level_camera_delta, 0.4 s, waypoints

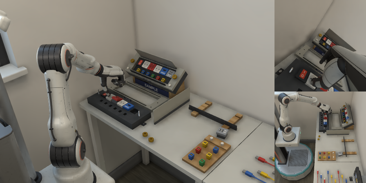R -190 842 1440, 12 99 12, 69 -16 70, 47, tips 25 18 178, 21 109 178, 9 62 105, -14 57 94, -30 56 84. Base. Camera 929, -4 52 85, 100 8 0

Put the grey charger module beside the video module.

R552465464500515500495t496506499i500500500m500500499r500501499l500500500
